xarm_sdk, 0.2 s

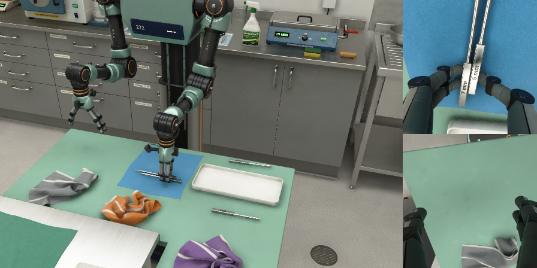R 400 -204 958, 0 0 -100, 0 100 0, 126, tips 0 -75 146, 12 74 147, -12 74 147. L 477 187 868, 0 -1 -100, -99 -13 0, 21, tips 0 20 145, 12 -17 147, -12 -20 146. Base. Camera 1621 732 1884, -79 -28 -55, -35 94 1
right.set_servo_cartesian([399.8, -204.0, 957.5, 180.0, -0.1, -180.0])
right.set_gripper_position(850)
right.move_thumb(0.0, -74.9, 145.6)
right.move_index(11.5, 73.6, 146.7)
right.move_middle(-11.5, 73.6, 146.7)
left.set_servo_cartesian([477.1, 187.3, 867.9, -180.0, -0.3, -82.6])
left.set_gripper_position(144)
left.move_thumb(0.0, 19.9, 145.2)
left.move_index(11.5, -17.4, 146.5)
left.move_middle(-11.5, -19.7, 146.3)
base.move(0.0, 0.0, 0.0)

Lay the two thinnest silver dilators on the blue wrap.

right.set_servo_cartesian([399.5, -204.0, 957.9, 179.9, -0.1, -180.0])
left.set_servo_cartesian([477.2, 187.1, 868.7, -179.9, -0.3, -82.6])
left.set_gripper_position(237)
left.move_thumb(0.0, 27.5, 145.2)
left.move_index(11.5, -26.6, 146.5)
left.move_middle(-11.5, -26.8, 146.3)
base.move(0.1, 0.2, 0.0)
